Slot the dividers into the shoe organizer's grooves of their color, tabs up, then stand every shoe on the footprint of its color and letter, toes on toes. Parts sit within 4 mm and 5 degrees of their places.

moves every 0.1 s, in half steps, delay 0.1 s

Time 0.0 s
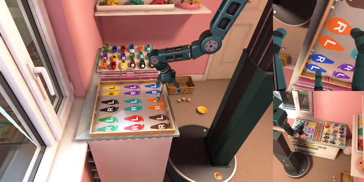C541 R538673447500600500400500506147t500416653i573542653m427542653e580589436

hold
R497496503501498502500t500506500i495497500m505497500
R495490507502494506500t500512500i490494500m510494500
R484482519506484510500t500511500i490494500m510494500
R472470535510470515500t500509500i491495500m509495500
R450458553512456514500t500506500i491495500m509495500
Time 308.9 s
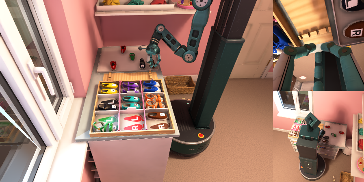C541 R526669520506599489575503566013t500485652i513507653m487507652e586646511

R520508628506554498500
R518508614506548498500
R515510595504540499500
R509510566504528499500
R505510540504516499500
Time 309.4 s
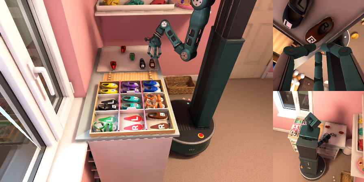C541 R531671549502600490596501526013t500485652i513507653m487507652e584646515

R503506519502508499500
hold
hold
hold
R500518500
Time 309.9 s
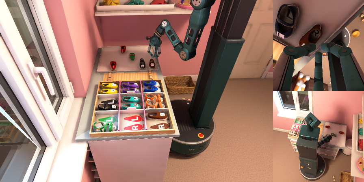C541 R532672555502600491598500518013t500485652i513507653m487507652e583646517

R500534500
R500542500
R500540500
R500532500
R500524500t500502500i497498500m502499500
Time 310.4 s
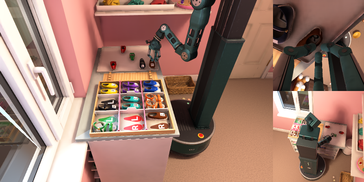C541 R532681555502600491598500519013t500485652i513507653m487507652e585646514

R500516500t500504500i495497500m504498500
Rt500504500
R500504500t500499500i495497499m504498500
Ri499500499m504498500
Rm504498500
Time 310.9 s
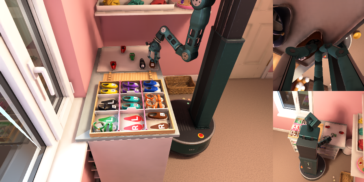C541 R532684555502600491598500519006t500486652i508505653m491505652e586646513

Rm504497500
R499494498t500505498i493496497m506496496
R499486498t500512494i484491490m515491489
R500474500t500514493i482490488m517490487
R500462500t500515492i481489486m519489485
R500450500t500517490i478487483m522487482
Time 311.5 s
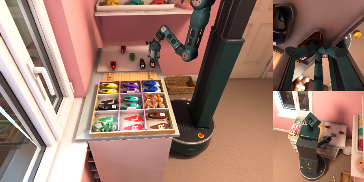C541 R532681555502600491598500519000t500488651i506503651m494503652e585646513

R500446500t500518489i477486481m524486480
R500456500
R500468500
R500484500500500500500
R500494500
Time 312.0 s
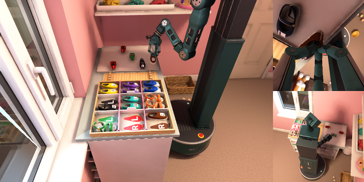C541 R532670555502600491598500519000t500489651i505503650m494503651e582646517

hold
hold
R494496490500496500500
R486492478500490500500
R472490455500482500500
R461490433498472501500
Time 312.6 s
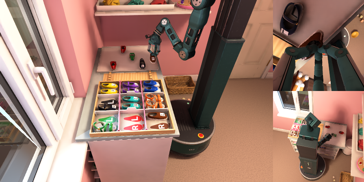C541 R531668553502600492598500522000t500489651i505503650m494503651e582646518

R451490408498464501500
R445492392498458501500t500520488i474485478m527484477
R444494382497456500500t500523485i471483474m530483472
R447496377497456500500t500525483i468482470m532481469
R453496374497458500500
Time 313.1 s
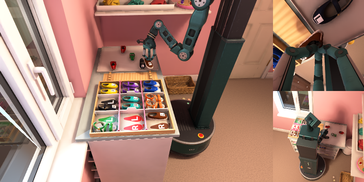C541 R518666529505600492586500552000t500489650i505503650m495503651e579646516

R459496372497460503500
R466498371496460501500
R468498370497462500500
R473500370497462500500
R479500368496462501500
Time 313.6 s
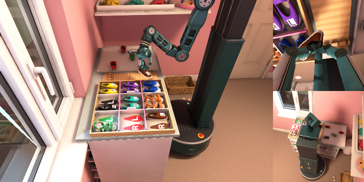C541 R509666496508599494562500579000t500490650i505503650m495503651e570644511

R487500367496462501500
R491500366497464500500
R495500365497464500500
R501500365497464500500
R506500366497464500500
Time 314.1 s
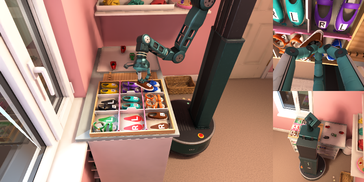C541 R506666462510599496532501595000t500490650i505503650m495503651e560641501

R511502367497464500500
R518502369497464500500
R523504370497464500500
R529504370497464500500
R533506375497466500500
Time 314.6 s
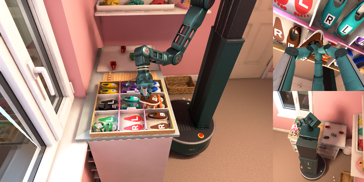C541 R510667427512599499500501600000t500490650i505503650m495503651e552633483

R534506392497470500500
R531508410497474500500
R522508439497482500500
R513506463498490501500
R505504485498496501500
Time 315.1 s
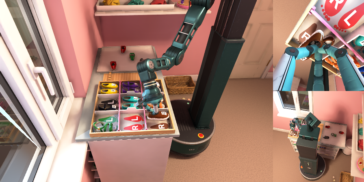C541 R518669402513599501475502597000t500490650i505503650m495503651e549624467

Rt500520488i474485478m527484476
Rt500517490i477487482m524486480
hold
hold
hold
